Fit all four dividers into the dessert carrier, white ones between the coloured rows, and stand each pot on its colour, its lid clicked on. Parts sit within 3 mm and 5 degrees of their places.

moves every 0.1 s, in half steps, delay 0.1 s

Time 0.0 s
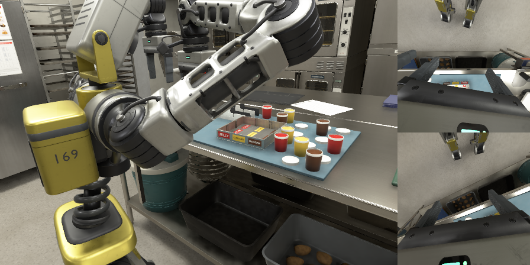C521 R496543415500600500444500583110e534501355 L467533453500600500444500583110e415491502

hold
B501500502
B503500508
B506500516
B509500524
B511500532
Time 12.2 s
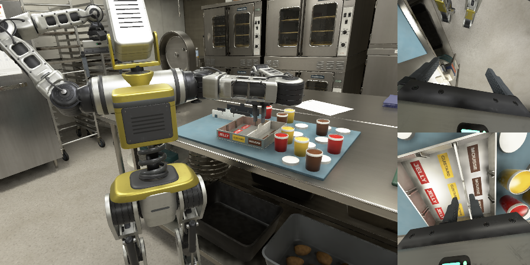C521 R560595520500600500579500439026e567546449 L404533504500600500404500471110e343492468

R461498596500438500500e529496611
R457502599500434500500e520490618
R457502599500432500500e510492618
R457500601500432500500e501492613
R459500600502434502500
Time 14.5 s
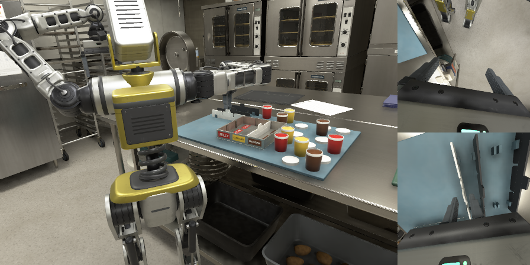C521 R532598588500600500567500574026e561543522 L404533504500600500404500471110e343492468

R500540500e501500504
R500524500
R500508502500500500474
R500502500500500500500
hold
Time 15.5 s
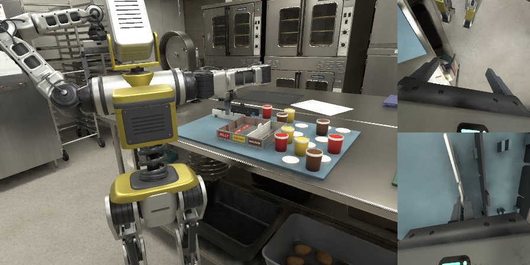C521 R533605588500600500567500574003e561544522 L404533504500600500404500471110e343492468

R502418486500522500500
R510436456500540500500
R517460429500558500500
R522482412498566500500
R524494406498566500500
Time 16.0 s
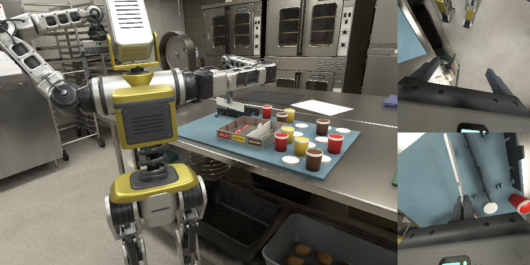C521 R535587579500600501586500550003e566542514 L404533504500600500404500471110e343492468

R521500404498566500500
R521502404498566500500
R523502404498568500500e518514407
R523502404498568500500e511518404
R521504404500566500500e504516398
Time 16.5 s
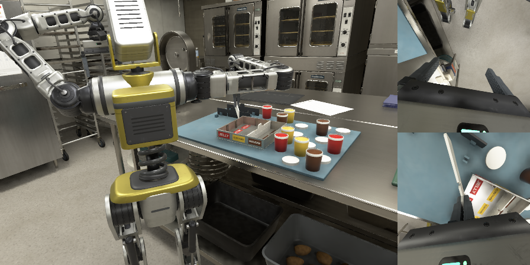C521 R541587553500600501599500488003e573544489 L404533504500600500404500471110e343493468

R520508409500564500500e498504395
R516516425498556500500e492492414
R513520448498542500500
R507514475498522500500
R501504494
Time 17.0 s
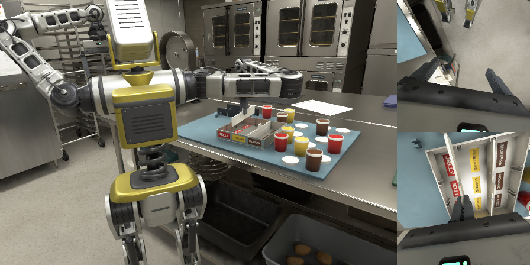C521 R546590531500600500579500438003e572545464 L404533504500600500404500471110e343492468

hold
hold
R502514498
R502530498
R502542498
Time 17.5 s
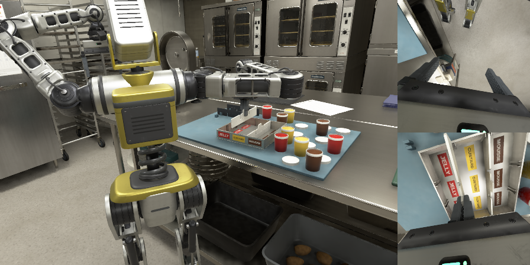C521 R546591530500600500577500436003e572545463 L404533504500600500404500471110e343492468

R500550500
R500550500
R500542500e500504500
R500524500
R500508500500500500523
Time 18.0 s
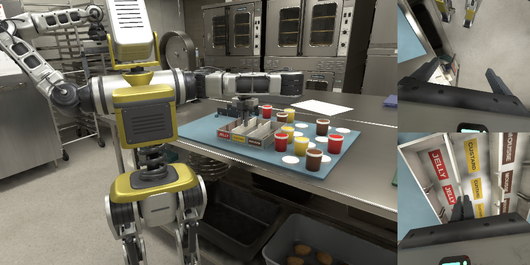C521 R546604530500600500577500436003e572544463 L404533504500600500404500471110e343492468

hold
hold
hold
R500496500
R500478500
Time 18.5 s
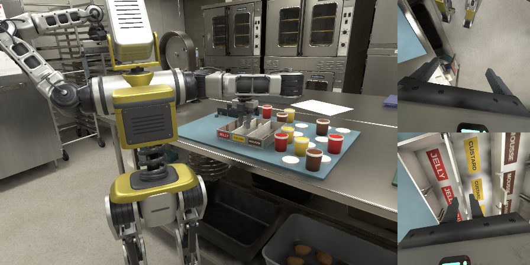C521 R546605530500600500577500436026e572544463 L404533504500600500404500471110e343492468

R500456502
R498448516500496500500
R497454535500486500500
R494472557500466500500
R494488577500448500500e507500584
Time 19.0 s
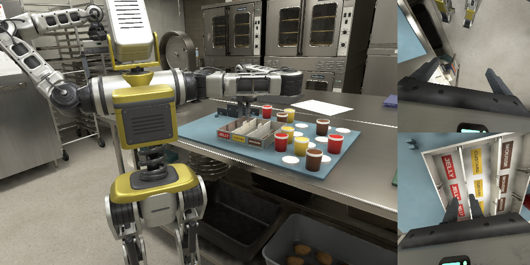C521 R546594535500600500582500443026e573544467 L404533504500600500404500471110e343492468

R493498586500438500500e502502591
R492500588500436500500e496500589
R492500588500436500500
R492500588502438500500
R492502588502438500500
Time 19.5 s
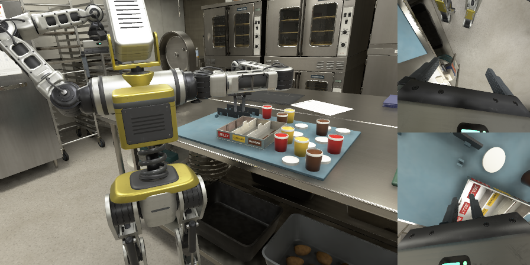C521 R544593559500600499600500499026e573543491 L404533504500600500404500471110e343492468

R494502588502436500500
R493500586500436500500
R493500586500436500500
R494504588502436500500
R493508584502442500500
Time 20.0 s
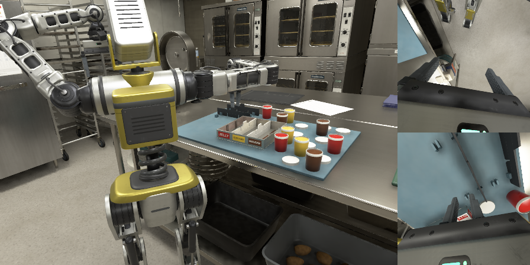C521 R542593583500600499582501557026e566543513 L404533504500600500404500471110e343492468

R495512567502464500500
R497516549502484500500
R499512524
hold
R502500500
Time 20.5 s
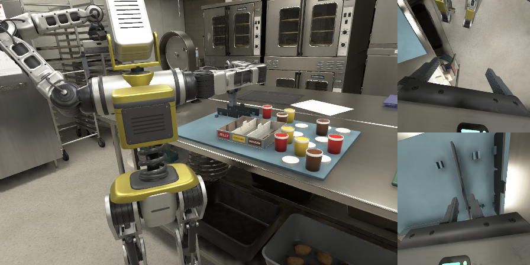C521 R541596597500600500566500575026e557543527 L404533504500600500404500471110e343492468

hold
R500504500
R500522500500502500500
R502542500
R502546500e500504502
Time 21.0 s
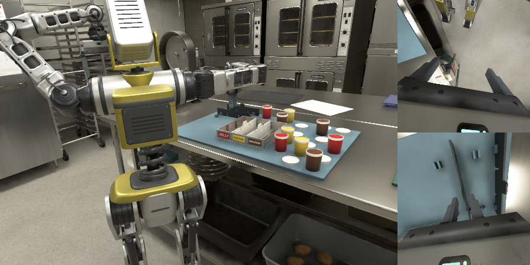C521 R541600597500600500567500574026e557544526 L404533504500600500404500471110e343492468

R500540500
R498524500
hold
hold
R500498500500500500474
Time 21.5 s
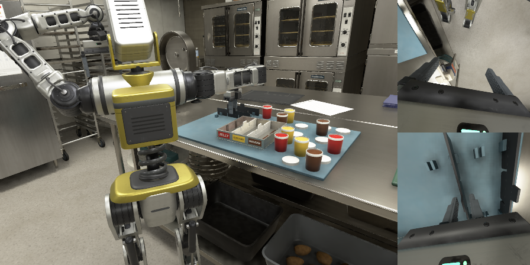C521 R541607597500600500567500574026e557545527 L404533504500600500404500471110e343492468

hold
R500500502
hold
R500496500
R500476500
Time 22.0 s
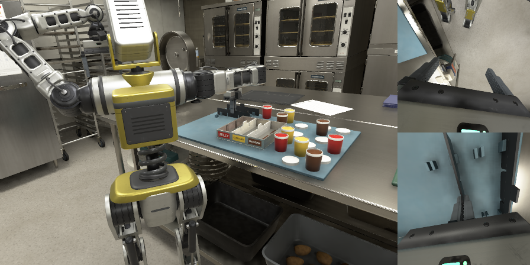C521 R541607597500600500567500574003e557545527 L404533504500600500404500471110e343492468

R501452496
R501430480
R502422457
R506438428
R510460408498498500500
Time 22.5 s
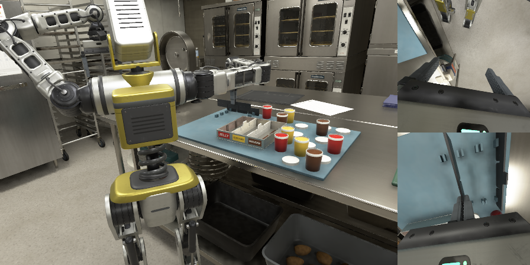C521 R541591590500600501567499574003e561542522 L404533504500600500404500471110e343492468

R510480398
R510492394498498500500
R510498392
R510500392e527510403
R508500392498498502500e519516401 Le502502500
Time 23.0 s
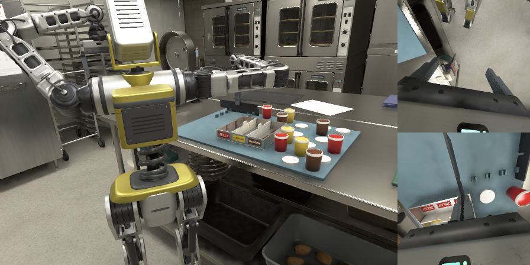C521 R544587561501600501566499575003e572542499 L404533504500600500404500471110e343492468

R508500392e510514398
R510500394498498500500e502516397
R510502394498498500500e493506392
R508506394e484490381
R508508398498498500500e474476380
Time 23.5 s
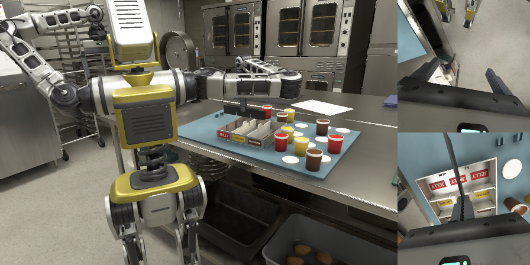C521 R546587532500600501565499576003e573546469 L404533504500600500404500471110e343492468

R505514421e469480403
R503518447
R503514475
hold
R500500500
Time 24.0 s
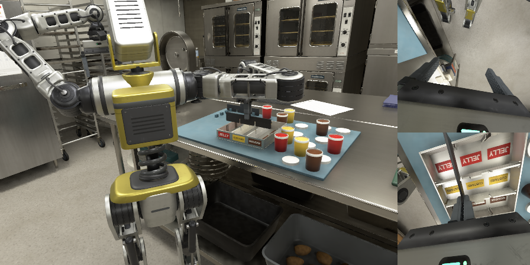C521 R547590516500600500564500577003e567543447 L404533504500600500404500471110e343492468

hold
R500502500
R504514499
R504528501500498500500
R504542501
R502550500
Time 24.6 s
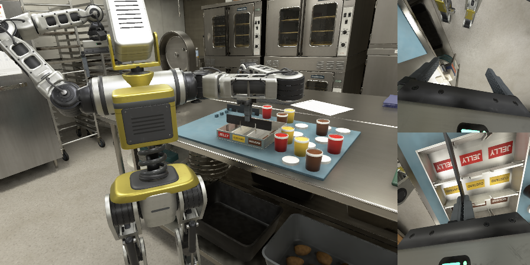C521 R548593516500600500564500577003e566543447 L404533504500600500404500471110e343492468

R500550498e500508498
R500542500
R500524500
R500508500500500500523
hold
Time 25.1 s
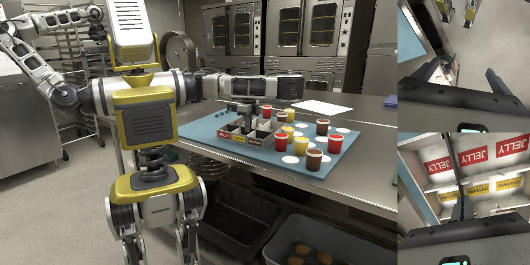C521 R548605516500600500563500577003e567543447 L404533504500600500404500471110e343493468

hold
hold
R500496500
R500478500
R500456500
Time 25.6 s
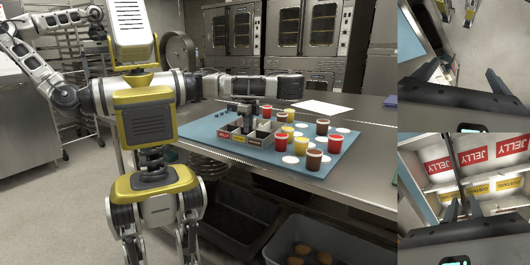C521 R548604516500600500563500577026e567543447 L404533504500600500404500471110e343493468

R502432502500504500500e502500500
R509416507500506500500e503500508 Le498496502
R525414519500510500500e509494521 Le498500502
R544424528500512500500e512474531 Le500502502
R562440540498512500500e512456531
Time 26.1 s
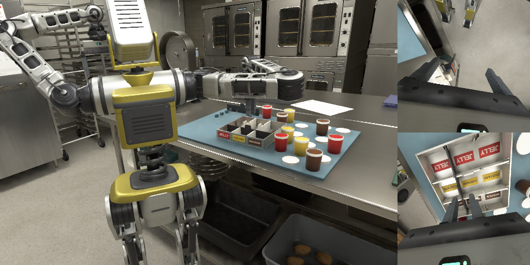C521 R552584519500600501568499573026e567542449 L404533504500600500404500471110e343492469

R571456549500512500500e509446539
R578470554500512500500
R582482555500514500500
R584490555500514500500
R584496555502512498500
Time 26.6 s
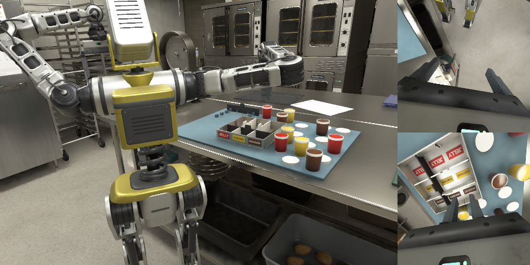C521 R573574533499600500576501565026e571533460 L404533504500600500404500471110e343493469

R584500555502512498500
R584500555500514498500
R584500557500514498500e507516578
R584500557502512498500
R584500557502512498500
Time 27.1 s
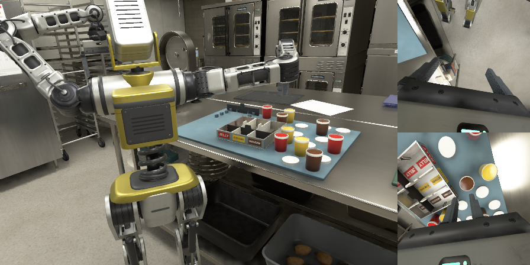C521 R596573548499600500584501555026e573534479 L404533504500600500404500471110e343493469

R582500553499512496500
R566502541499510496500
R546504528500508498500
R524502515
hold
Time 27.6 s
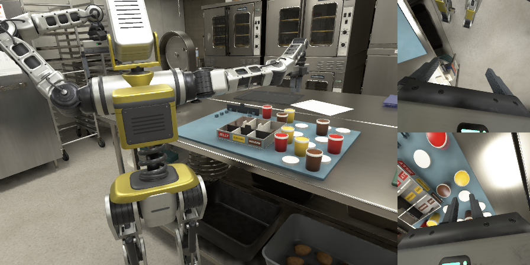C521 R613574559498600500588501547026e570540504 L404533504500600500404500471110e343493469

hold
hold
B500500501
B500500509
B500500523
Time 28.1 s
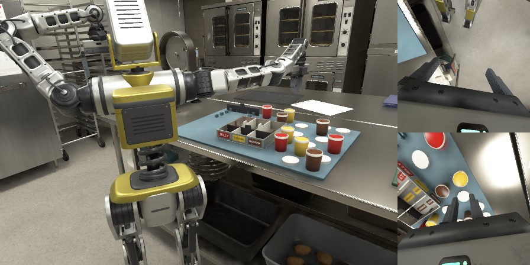C521 R613574560500600500588500547026e569541506 L404533504500600500405500470110e343493469

R498500502 B500500539
R496500503 B500500553
R496500503 B500500562
L498500498 B500500566
B500500566
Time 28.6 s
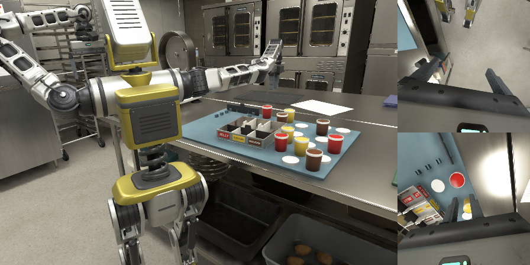C521 R590574588500600500578500563026e559541525 L395533495500600500412500453110e341493451

B500500562
B500500553
B500500540
R502500500 B500500525
R504500499 L502500502
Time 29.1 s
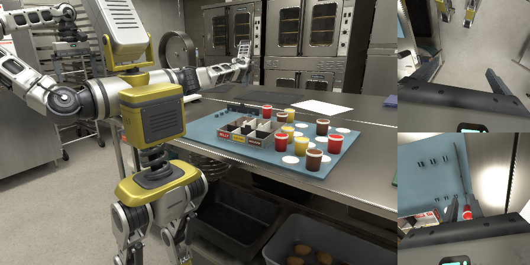C521 R559574613500600500564500577026e540541547 L387533482500600500423500436110e344493427

R506500497
hold
R500500500
hold
hold
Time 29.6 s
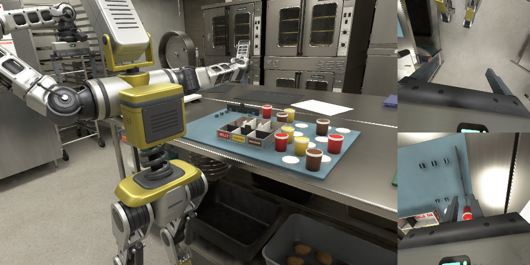C521 R559574614500600500563500577026e539541548 L387533482500600500423500436110e344493426

hold
R498524500
R494550503500502500500
R494574503500506500500
R492590503500506500500
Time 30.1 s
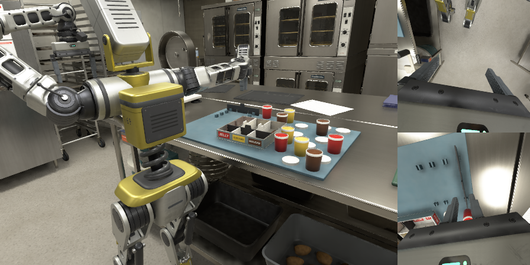C521 R558581614500600500564500577026e541540546 L387533482500600500423500436110e344493426

R492596501500504500500
R494594501500504502500
R496574501
R498550500
R500524500
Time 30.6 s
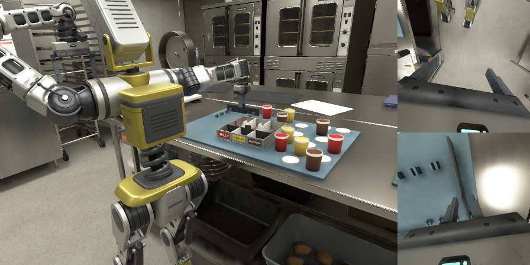C521 R556605615500600500567500574026e542541545 L387533482500600500423500436110e344493426

R500508500
hold
hold
R500500500500500500474
hold
hold
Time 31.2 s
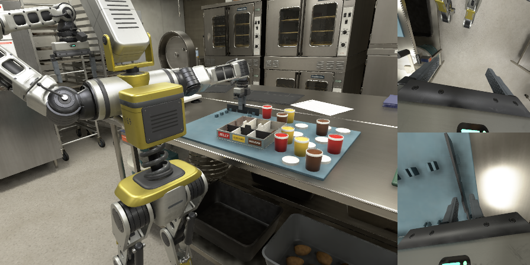C521 R556607615500600500567500574014e541541545 L387533482500600500423500436110e344493426

R500498500
R500494500
R500474500
R500450500
R499422496
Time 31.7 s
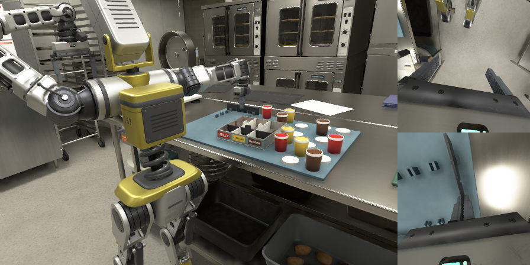C521 R556605615499600500567500574003e542541545 L387533482500600500423500436110e344493426

R497402490
R490402469
R483414446e536468441
R478434424500500500500
R472456409
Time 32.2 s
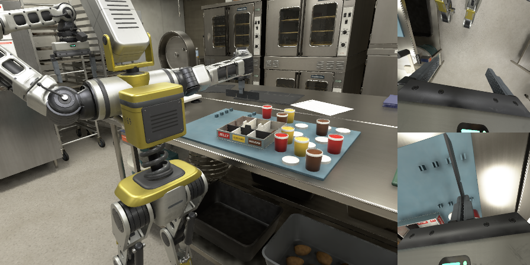C521 R554580608500600500567500574003e547534536 L387533482500600500423500436110e344493426

R468476397
R465490394
R465498394e523486400
R465502394e515494405
R465502394e508494408
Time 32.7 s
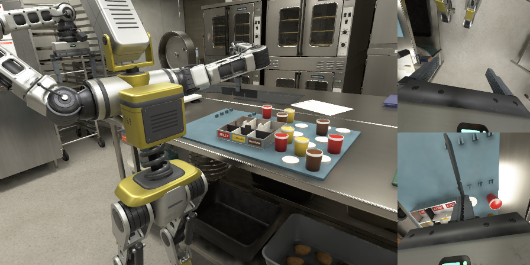C521 R546574581501600501567499574003e556526509 L387533482500600500423500436110e344493426

R466502398e502496409
R473502417e498500426
R480502440
R488502467
hold
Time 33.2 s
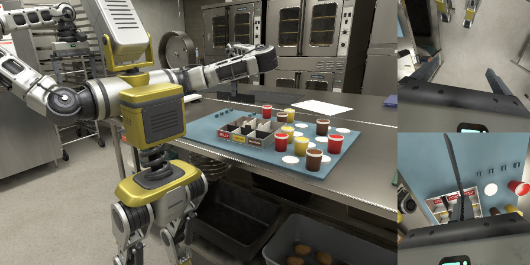C521 R538574557500600501567499574003e556525487 L387533482500600500423500436110e344493426

hold
hold
hold
B499500501
B490500509
B475500523
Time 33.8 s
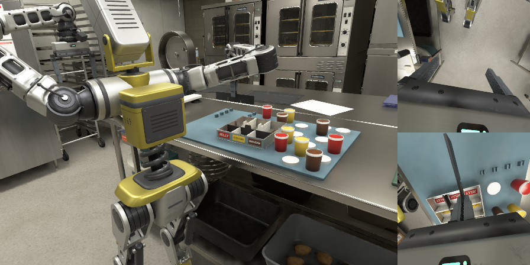C521 R537574556500600500567500574003e556525486 L387533482500600500423500436110e345493426

B462499536
R503498495 B456498541
B460498537
B472499525
B488500510
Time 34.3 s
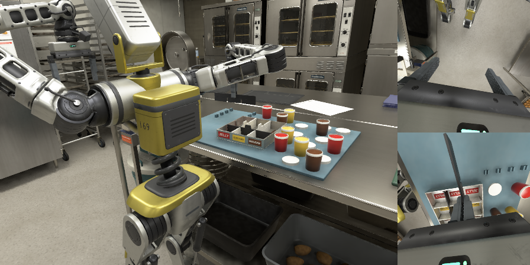C521 R537574552500600500557500582003e564525485 L398533460500600500432500427110e362493399

B490500501
R498500502 B478500499
B461500499
B451500500
B449500500
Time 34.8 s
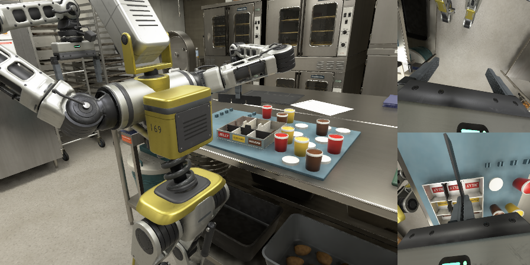C521 R544574545500600500556500583003e573525479 L406533451500600500433500426110e371493389

B455500500
B467500500
B483500500
hold
hold
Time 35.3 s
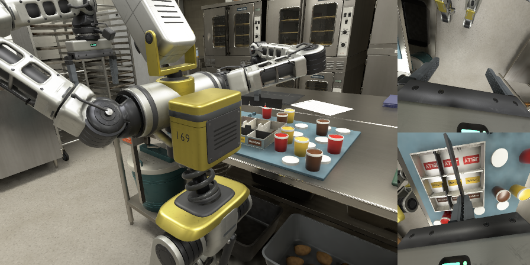C521 R561574530499600501556500583003e588525464 L423533436500600501433500426110e387493375

hold
hold
hold
hold
R500502500
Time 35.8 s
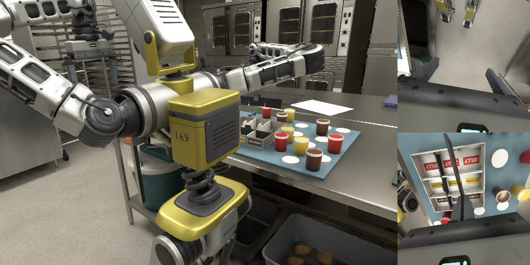C521 R560574531500600500556500583003e588525465 L421533437500600500433500426110e387493375

R500516500500502500500
R500534500500506500500
R500552500500510500500
R500562500500512500500
R500554500500508500500
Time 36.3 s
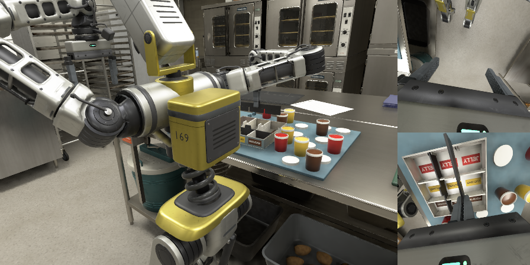C521 R560583531500600500560500580003e588526465 L421533437500600500433500426110e387493375

R500540500500506500500
R500520500
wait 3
R500500500
R498500500
hold
R498500500
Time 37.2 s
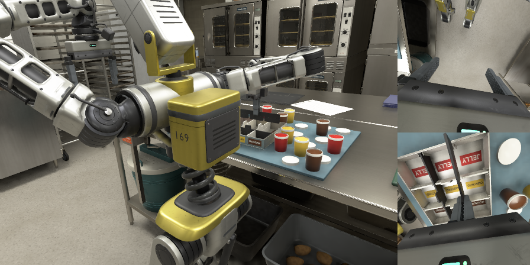C521 R559590531500600500563500577003e589527465 L422533437500600500433500426110e387493375

hold
hold
R500514502e502508502
R499530504e503514508
R499542504
R500550500
